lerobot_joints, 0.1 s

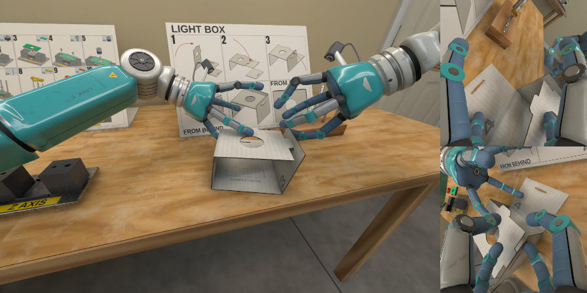R joints 30 44 -25 115 -102 62 -17, 453 -127 101, 27 77 -58, -30 -51 -81, 45, tips 0 -29 123, 29 0 123, 0 29 123, -29 0 123. L joints 46 15 -32 76 -93 60 -54, 514 -50 78, 4 -91 -41, 5 -41 91, 126, tips 0 73 123, 73 0 123, 0 -73 123, -73 0 123. Torso joints 404. Base. Head 0 32. Camera 166 -1 218, 85 0 -53, -1 -100 0
{"right_j1.pos": 29.7, "right_j2.pos": 44.3, "right_j3.pos": -25.2, "right_j4.pos": 115.5, "right_j5.pos": -102.4, "right_j6.pos": 61.7, "right_j7.pos": -17.2, "right_grip.pos": 36, "right_thumb_x.pos": 0.0, "right_thumb_y.pos": -29.2, "right_thumb_z.pos": 123.3, "right_index_x.pos": 29.1, "right_index_y.pos": 0.0, "right_index_z.pos": 122.9, "right_middle_x.pos": 0.0, "right_middle_y.pos": 29.1, "right_middle_z.pos": 122.9, "right_ring_x.pos": -29.1, "right_ring_y.pos": 0.0, "right_ring_z.pos": 122.9, "left_j1.pos": 46.0, "left_j2.pos": 15.2, "left_j3.pos": -31.5, "left_j4.pos": 76.1, "left_j5.pos": -92.7, "left_j6.pos": 60.4, "left_j7.pos": -54.0, "left_grip.pos": 100, "left_thumb_x.pos": 0.0, "left_thumb_y.pos": 73.2, "left_thumb_z.pos": 123.1, "left_index_x.pos": 72.7, "left_index_y.pos": 0.0, "left_index_z.pos": 123.1, "left_middle_x.pos": 0.0, "left_middle_y.pos": -72.9, "left_middle_z.pos": 123.4, "left_ring_x.pos": -72.6, "left_ring_y.pos": 0.0, "left_ring_z.pos": 122.8, "t1.pos": 403.7, "forward.pos": 0.0, "left.pos": 0.0, "turn_left.pos": 0.0, "pan.pos": -0.3, "tilt.pos": 31.7}

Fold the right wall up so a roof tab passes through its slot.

{"right_j1.pos": 29.9, "right_j2.pos": 44.0, "right_j3.pos": -25.4, "right_j4.pos": 115.3, "right_j5.pos": -102.6, "right_j6.pos": 61.7, "right_j7.pos": -17.1, "right_grip.pos": 35, "right_thumb_x.pos": 0.0, "right_thumb_y.pos": -29.3, "right_thumb_z.pos": 123.4, "right_index_x.pos": 29.4, "right_index_y.pos": 0.0, "right_index_z.pos": 123.0, "right_middle_x.pos": 0.0, "right_middle_y.pos": 27.4, "right_middle_z.pos": 122.5, "right_ring_x.pos": -29.4, "right_ring_y.pos": 0.0, "right_ring_z.pos": 123.0, "left_j1.pos": 45.4, "left_j2.pos": 15.0, "left_j3.pos": -31.7, "left_j4.pos": 76.1, "left_j5.pos": -93.0, "left_j6.pos": 59.9, "left_j7.pos": -54.9, "left_grip.pos": 100, "left_thumb_x.pos": 0.0, "left_thumb_y.pos": 73.1, "left_thumb_z.pos": 123.1, "left_index_x.pos": 72.4, "left_index_y.pos": 0.0, "left_index_z.pos": 123.0, "left_middle_x.pos": 0.0, "left_middle_y.pos": -88.0, "left_middle_z.pos": 115.2, "left_ring_x.pos": -72.7, "left_ring_y.pos": 0.0, "left_ring_z.pos": 123.1, "t1.pos": 403.5, "forward.pos": -0.1, "left.pos": 0.0, "turn_left.pos": 0.0, "pan.pos": -0.3, "tilt.pos": 31.7}
